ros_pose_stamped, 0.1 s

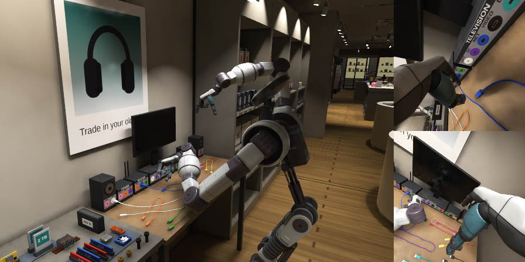R 584 -141 508, 0 0 -100, 100 0 0, 85, tips 21 -14 152, 22 129 153, 8 55 93. L 736 167 88, -5 62 -78, -96 -24 -13, 16, tips 21 -33 153, 23 -84 155, 9 -54 92. Base. Camera -320 1540 835, 49 -84 -24, -86 -50 1
right_pose: {position: {x: 0.5840, y: -0.1409, z: 0.5084}, orientation: {x: 0.708, y: 0.707, z: 0.000, w: 0.000}}
right_gripper: {position: 0.0854}
right_thumb: {thumb_x: 0.0214, thumb_y: -0.0139, thumb_z: 0.1518}
right_index: {index_x: 0.0218, index_y: 0.1294, index_z: 0.1526}
right_middle: {middle_x: 0.0084, middle_y: 0.0545, middle_z: 0.0932}
left_pose: {position: {x: 0.7356, y: 0.1675, z: 0.0883}, orientation: {x: -0.756, y: 0.566, z: 0.217, w: 0.248}}
left_gripper: {position: 0.0161}
left_thumb: {thumb_x: 0.0210, thumb_y: -0.0325, thumb_z: 0.1529}
left_index: {index_x: 0.0227, index_y: -0.0837, index_z: 0.1547}
left_middle: {middle_x: 0.0089, middle_y: -0.0543, middle_z: 0.0925}
base: {forward: 0.0000, left: 0.0000, turn_left: 0.000}

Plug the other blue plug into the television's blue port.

right_pose: {position: {x: 0.5841, y: -0.1409, z: 0.5083}, orientation: {x: 0.707, y: 0.707, z: 0.000, w: 0.000}}
right_gripper: {position: 0.0857}
right_thumb: {thumb_x: 0.0212, thumb_y: -0.0135, thumb_z: 0.1519}
right_index: {index_x: 0.0217, index_y: 0.1295, index_z: 0.1526}
right_middle: {middle_x: 0.0084, middle_y: 0.0545, middle_z: 0.0931}
left_pose: {position: {x: 0.7328, y: 0.1650, z: 0.0684}, orientation: {x: -0.738, y: 0.563, z: 0.248, w: 0.276}}
left_gripper: {position: 0.0103}
left_thumb: {thumb_x: 0.0215, thumb_y: -0.0355, thumb_z: 0.1524}
left_index: {index_x: 0.0231, index_y: -0.0812, index_z: 0.1541}
left_middle: {middle_x: 0.0089, middle_y: -0.0543, middle_z: 0.0927}
